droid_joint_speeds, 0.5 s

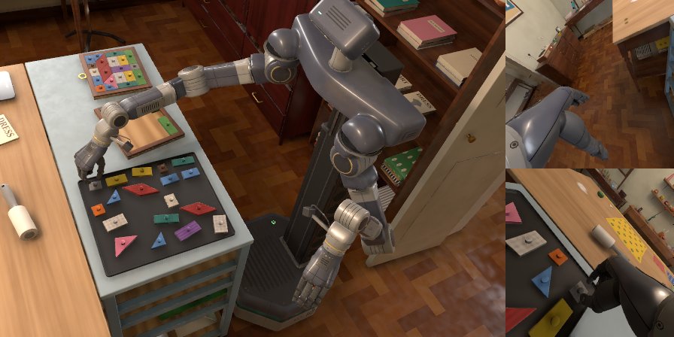R joints 26 68 -67 40 65 -50 -10, 716 -230 52, 0 0 -100, 95 31 0, 11, tips 15 28 125, 15 65 125, 6 44 74, -10 40 66, -21 39 59. L joints 107 38 -61 132 39 -104 16, 309 420 170, 0 0 -100, -87 -50 0, 96, tips 15 12 123, 21 -106 124, 4 -106 125, -13 -107 122, -28 -104 102. Torso joints 617. Base. Camera 848 786 1296, -39 -52 -75, -88 46 14

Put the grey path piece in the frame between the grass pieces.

[-0.04, -0.06, 0.02, -0.10, 0.00, 0.09, -0.07, 0.96, 0.000, 0.012, -0.002, 0.000, -0.008, 0.000, 0.000, 0.000, 0.000, 0.000, 0.000, 0.000, 0.000, 0.000, 0.000, 0.00, 0.00, 0.00, 0.00, 0.00, 0.00, 0.00, 0.00, 0.000, 0.000, 0.000, 0.000, 0.000, 0.000, 0.000, 0.000, 0.000, 0.000, 0.000, 0.000, 0.000, 0.000, 0.000, 0.000, 0.000, 0.000, 0.000]
